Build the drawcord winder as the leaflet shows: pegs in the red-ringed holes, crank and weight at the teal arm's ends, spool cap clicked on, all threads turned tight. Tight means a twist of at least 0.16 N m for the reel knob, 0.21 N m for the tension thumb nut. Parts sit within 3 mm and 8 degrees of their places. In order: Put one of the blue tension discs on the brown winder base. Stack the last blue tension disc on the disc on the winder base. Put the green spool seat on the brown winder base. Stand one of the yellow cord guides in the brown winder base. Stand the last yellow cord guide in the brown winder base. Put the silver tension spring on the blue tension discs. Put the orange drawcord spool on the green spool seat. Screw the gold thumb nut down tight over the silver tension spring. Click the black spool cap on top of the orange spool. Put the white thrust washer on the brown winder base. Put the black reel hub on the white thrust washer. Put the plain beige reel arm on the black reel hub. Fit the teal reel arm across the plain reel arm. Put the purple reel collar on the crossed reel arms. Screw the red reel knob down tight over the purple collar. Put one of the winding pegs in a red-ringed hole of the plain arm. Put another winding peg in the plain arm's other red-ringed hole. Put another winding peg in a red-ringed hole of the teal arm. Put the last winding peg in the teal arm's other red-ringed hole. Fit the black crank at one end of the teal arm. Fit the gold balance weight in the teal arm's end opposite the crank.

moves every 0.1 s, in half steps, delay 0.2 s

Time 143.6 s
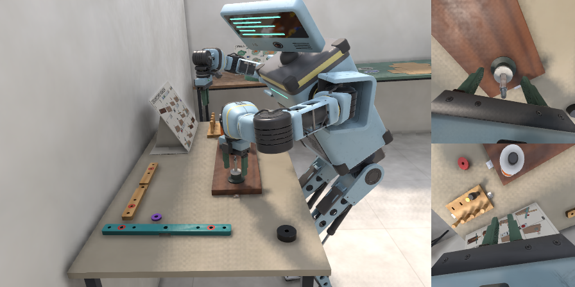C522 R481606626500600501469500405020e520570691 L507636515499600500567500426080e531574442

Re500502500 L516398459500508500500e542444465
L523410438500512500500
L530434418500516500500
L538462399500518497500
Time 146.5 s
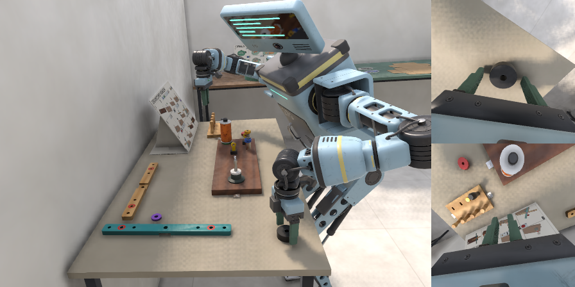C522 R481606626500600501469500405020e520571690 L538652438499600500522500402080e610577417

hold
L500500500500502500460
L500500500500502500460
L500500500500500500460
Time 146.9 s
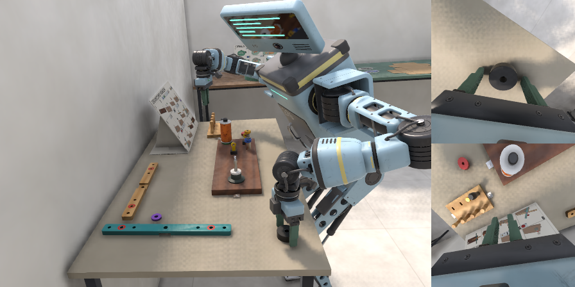C522 R481606626500600501469500405020e520571690 L538653438499600500521500402072e610577417

L500500500500500500460
L500496503500500500490
L498474509500500500490
L493448518500500500490
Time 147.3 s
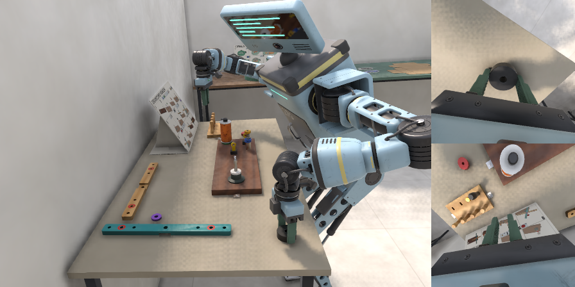C522 R481606626500600501469500405020e520571690 L538653438499600500521500402055e610577417

L481430544
L470422574
L463426591
L462434598
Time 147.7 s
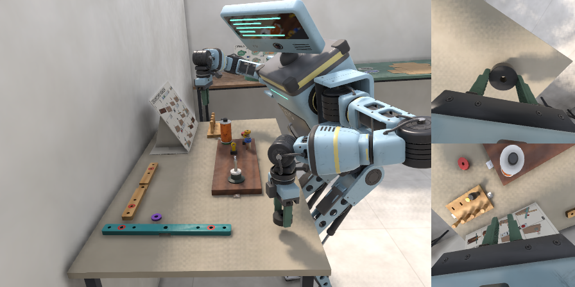C522 R481605626499600501469500405020e520571690 L534638448499600500521500402055e605577416

L461440603e385492500
L459444604e376486511
L458448606e367482524
L458454609e368474536
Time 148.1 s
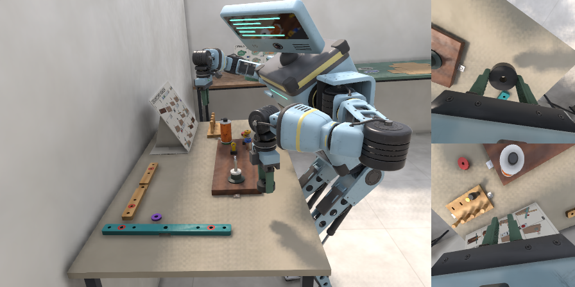C522 R481605626499600501469500405020e520571690 L525625470499600499521500402055e580576416

L457460610
L456466612
L459476612
L460484607
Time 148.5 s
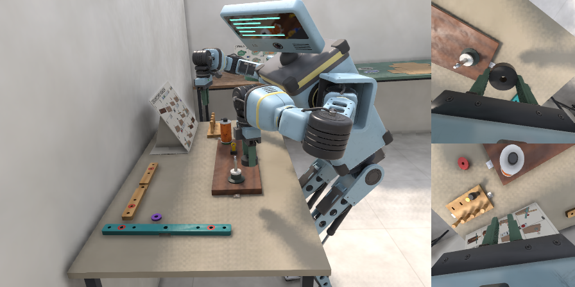C522 R481606626500600501469500405020e520571690 L516615494500600499521500402055e550570426

L466502587e423490566
L476520563e448498553
L487530534
L497532510
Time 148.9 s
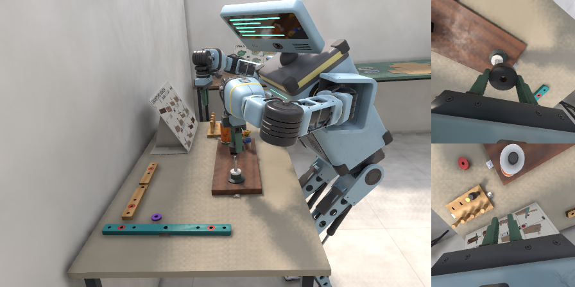C522 R481606626500600501469500405020e520571690 L508615514500600500521500402055e532568441

L499524502
L500512500
L500504500
L500502500
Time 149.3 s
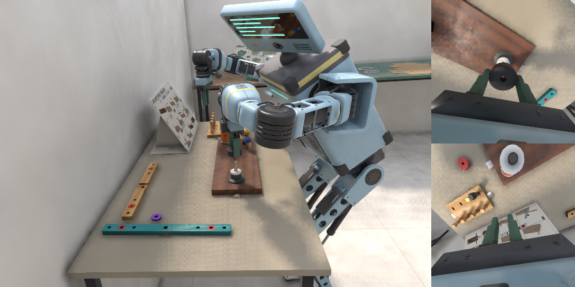C522 R481606626500600501469500405020e520571690 L507621515499600500520500402055e531571442

hold
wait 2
L500502500
L501504498
L501506498
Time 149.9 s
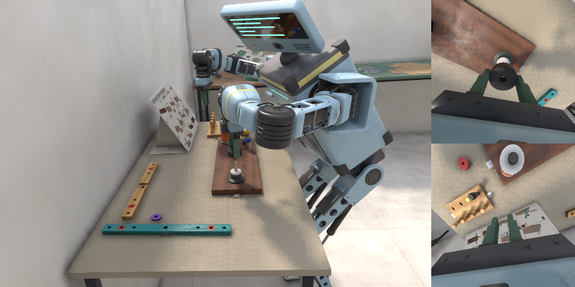C522 R481606626500600501469500405020e520571691 L507621515499600500520500402055e531571442

L500508500
L500510500
L500510500
L500510500
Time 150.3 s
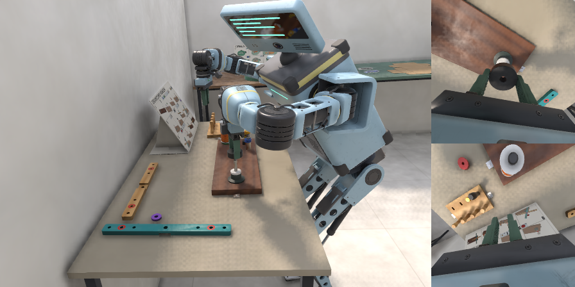C522 R481605626500600501469500405020e520571691 L508623515499600500520500402055e531572442

L502510501
L502510501
L500510500
L500512500
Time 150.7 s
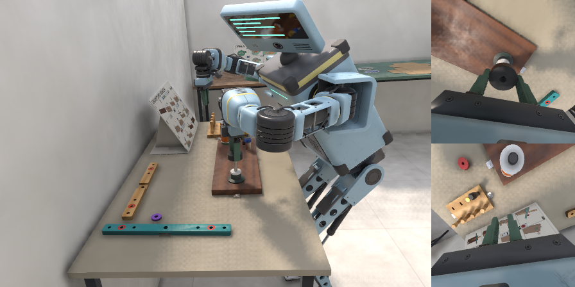C522 R481606626500600501469500405020e520571691 L508625515499600500521500402055e531574442

L500512500
L500508500
hold
hold
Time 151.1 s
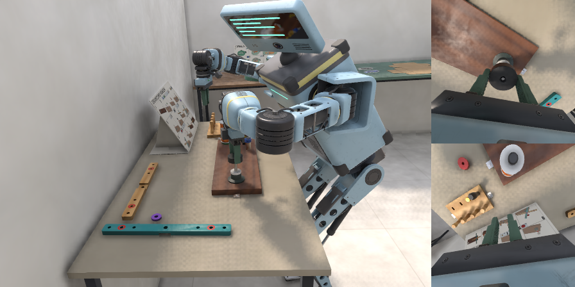C522 R481606626500600501469500405020e520571690 L508627515499600500521500402055e531575442

hold
L500522500
L500544500
L500546500
L500536500
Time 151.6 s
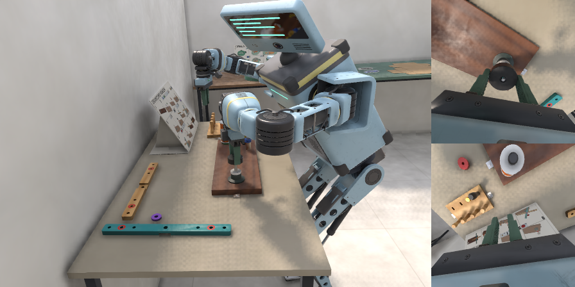C522 R481605626499600501469500405020e520571691 L508631515500600500521500402055e531578442

L500520500
L500506500
hold
hold
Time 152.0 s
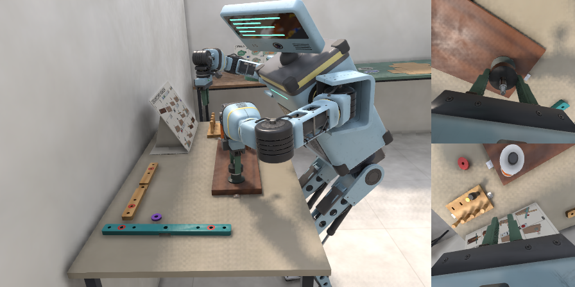C522 R481605626499600501469500405020e520571690 L507637515499600500521500402055e531581442

L500502500500500500515
hold
L500500500
hold
L498486499e499484502
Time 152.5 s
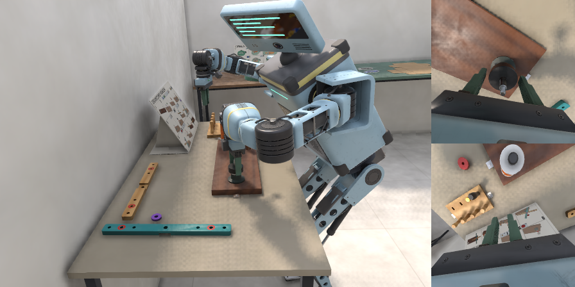C522 R481606626500600501469500405020e520571690 L507638515499600500521500402070e531581442

L497462497
L489436491500506500500
L475418479500514500500
L459416465500526500500
